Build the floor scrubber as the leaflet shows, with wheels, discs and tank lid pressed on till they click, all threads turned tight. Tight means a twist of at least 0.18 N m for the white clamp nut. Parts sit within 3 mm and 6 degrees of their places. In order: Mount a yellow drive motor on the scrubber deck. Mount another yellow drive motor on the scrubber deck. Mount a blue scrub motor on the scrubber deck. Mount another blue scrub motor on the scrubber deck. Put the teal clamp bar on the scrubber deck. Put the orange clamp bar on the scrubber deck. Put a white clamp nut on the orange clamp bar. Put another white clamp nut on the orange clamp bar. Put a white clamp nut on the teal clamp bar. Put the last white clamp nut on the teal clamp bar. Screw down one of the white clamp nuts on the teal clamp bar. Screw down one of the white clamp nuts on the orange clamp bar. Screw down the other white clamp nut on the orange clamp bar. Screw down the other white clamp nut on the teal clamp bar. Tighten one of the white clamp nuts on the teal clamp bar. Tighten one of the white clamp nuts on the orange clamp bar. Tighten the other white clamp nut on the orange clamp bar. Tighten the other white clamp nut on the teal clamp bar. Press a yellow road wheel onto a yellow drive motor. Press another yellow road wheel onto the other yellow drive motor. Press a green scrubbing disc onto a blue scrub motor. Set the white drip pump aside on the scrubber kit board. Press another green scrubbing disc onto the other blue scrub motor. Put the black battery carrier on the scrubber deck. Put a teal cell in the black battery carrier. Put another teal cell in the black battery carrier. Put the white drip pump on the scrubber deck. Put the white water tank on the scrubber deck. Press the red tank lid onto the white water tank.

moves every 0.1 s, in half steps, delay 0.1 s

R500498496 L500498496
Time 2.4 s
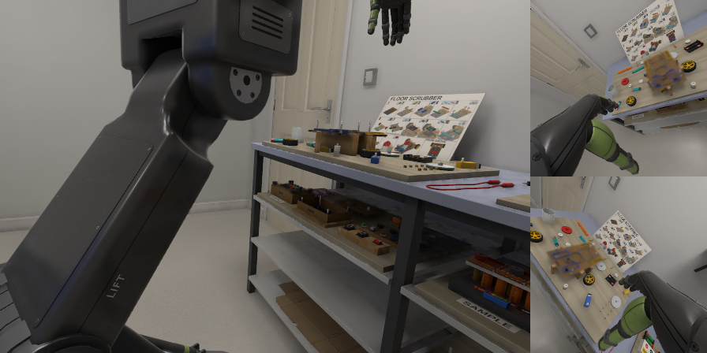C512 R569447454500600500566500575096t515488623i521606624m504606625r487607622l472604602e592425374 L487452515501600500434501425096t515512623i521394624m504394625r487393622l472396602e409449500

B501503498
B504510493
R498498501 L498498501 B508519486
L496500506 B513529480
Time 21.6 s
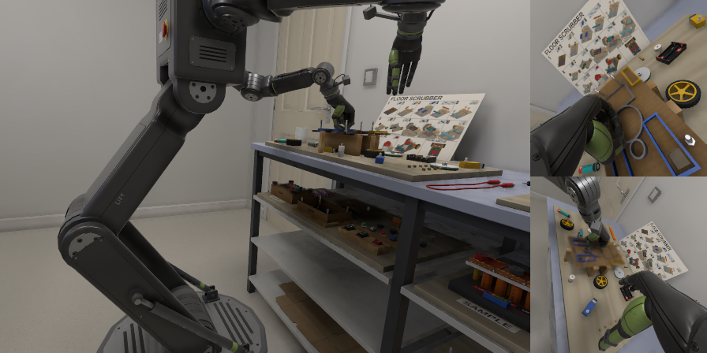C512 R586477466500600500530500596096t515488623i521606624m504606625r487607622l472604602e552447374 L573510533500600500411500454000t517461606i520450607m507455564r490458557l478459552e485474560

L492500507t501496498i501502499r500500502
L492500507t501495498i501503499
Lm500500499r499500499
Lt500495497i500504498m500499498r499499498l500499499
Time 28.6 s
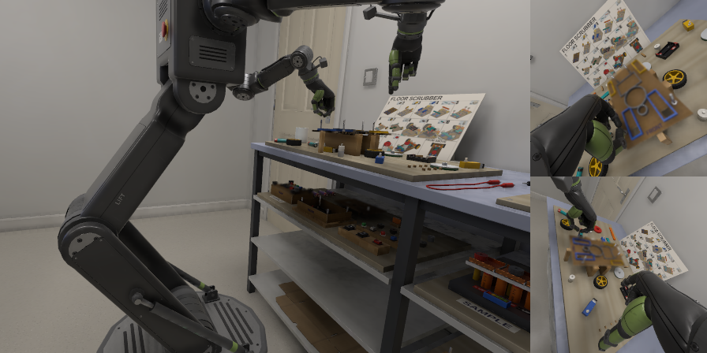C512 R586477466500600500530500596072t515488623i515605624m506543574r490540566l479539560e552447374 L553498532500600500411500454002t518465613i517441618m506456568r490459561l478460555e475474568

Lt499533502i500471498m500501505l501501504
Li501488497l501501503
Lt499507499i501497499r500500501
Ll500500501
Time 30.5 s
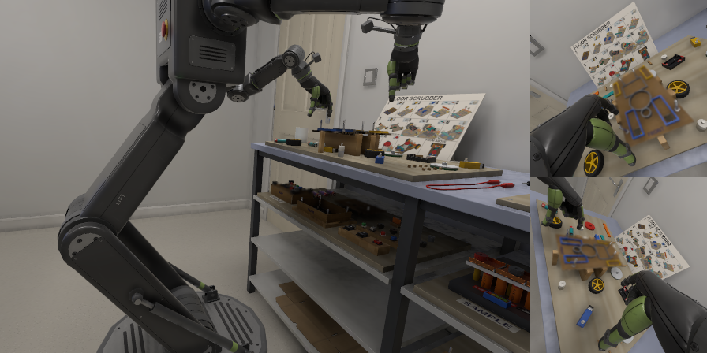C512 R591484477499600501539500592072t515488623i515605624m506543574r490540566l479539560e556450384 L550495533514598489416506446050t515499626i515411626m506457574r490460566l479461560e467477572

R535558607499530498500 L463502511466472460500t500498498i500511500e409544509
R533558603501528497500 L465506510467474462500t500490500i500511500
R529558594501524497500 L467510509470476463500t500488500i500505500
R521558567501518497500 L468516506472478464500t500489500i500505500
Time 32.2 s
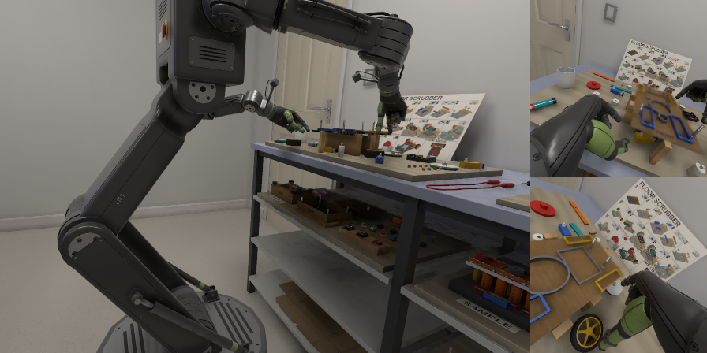C512 R602508511500600500565499576072t515488623i515605624m506543574r490540566l479539560e560459419 L538511537574558465451510413019t515477624i515429625m506457574r490460566l479461560e422498566

hold
L499498498
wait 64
R497496499
R494494502
R492494507
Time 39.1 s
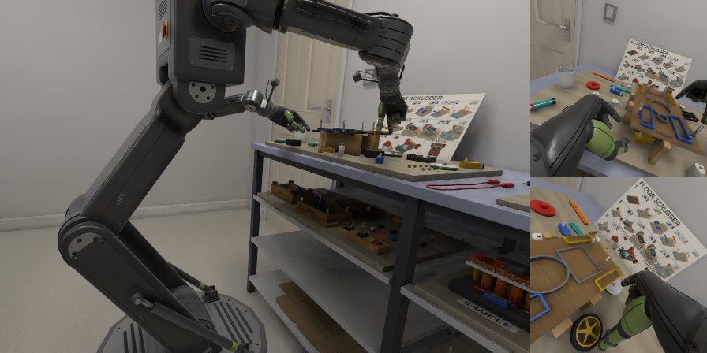C512 R602508511500600500565500576072t515488623i515605624m506543574r490540566l479539560e560459419 L538511537574558465451510413019t515477624i515429625m506457574r490460566l479461560e423499566

R492496507
R496498506
R496498506
R496498506
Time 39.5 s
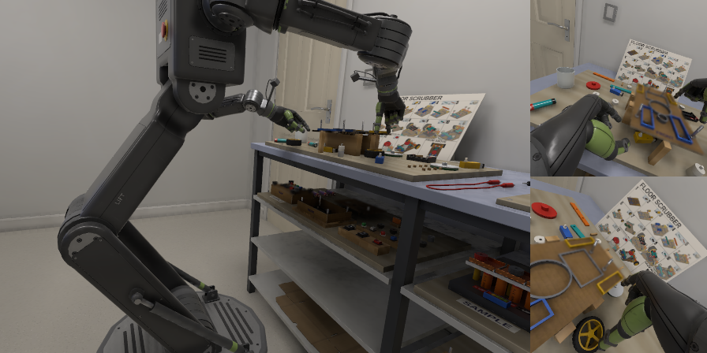C512 R601507512500600500565500576072t515488623i515605624m506543574r490540566l479539560e560459420 L538511537574558465451510413019t515477624i515429625m506457574r490460566l479461560e423499566

R496498506
hold
hold
hold
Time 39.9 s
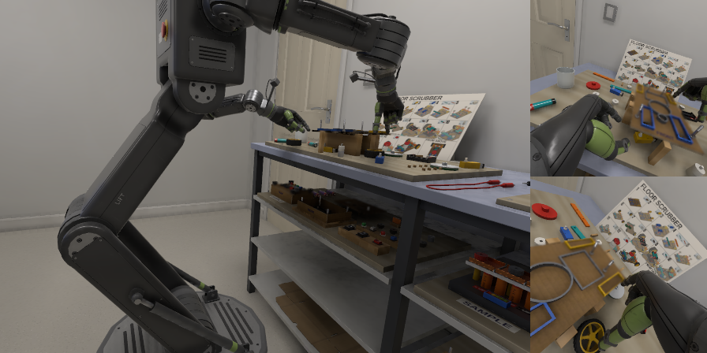C512 R601507514500600500565500576072t515488623i515605624m506543574r490540566l479539560e560459421 L538511537574558465451510413019t515477624i515429625m506457574r490460566l479461560e423499566

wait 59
R498498501
R497498503
R495498504
R495498504
hold
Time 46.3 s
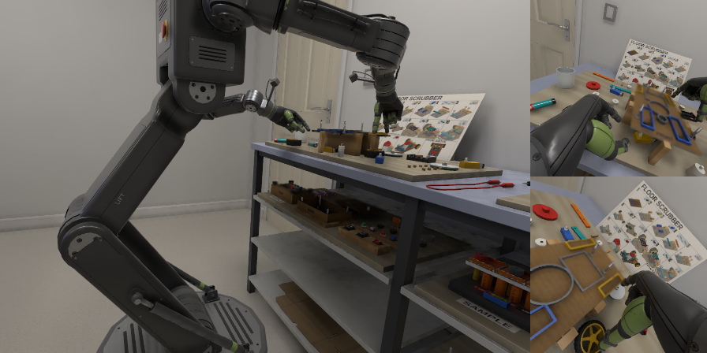C512 R600507515500600500565499576072t515488623i515605624m506543574r490540566l479539560e560459422 L538511537574558465451510413019t515477624i515429625m506457574r490460566l479461560e423499566

hold
hold
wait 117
R503472490 L514510492
R502448478500498500500e508472482 L529522486500502500500
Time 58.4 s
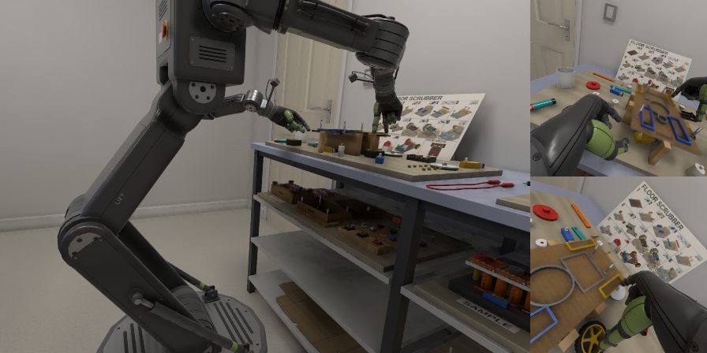C512 R600507515500600500565500576072t515488623i515605624m506543574r490540566l479539560e560459423 L538511537574558465451510413019t515477624i515429625m506457574r490460566l479461560e423499566

R488436449500488500500e511466448 L536526483500504500500
R471438423499476503500 L536526481502504499500
R462436407499470503500 L532524483502504499500
R458436403501468502500 L526518485
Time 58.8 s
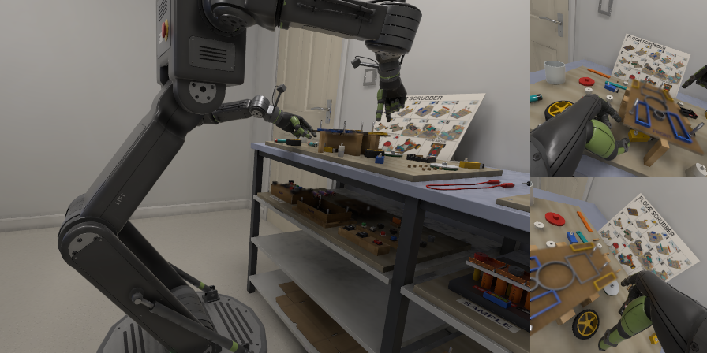C512 R598496505500600500558500582072t515488623i515605624m506543574r490540566l479539560e561453411 L545517534573558463449510414019t515477624i515429625m506457574r490460566l479461560e429503562

R458440403500468500500 L516512491500502500500
R462444412500470500500
R467452429499476503500
R475466450499482503500
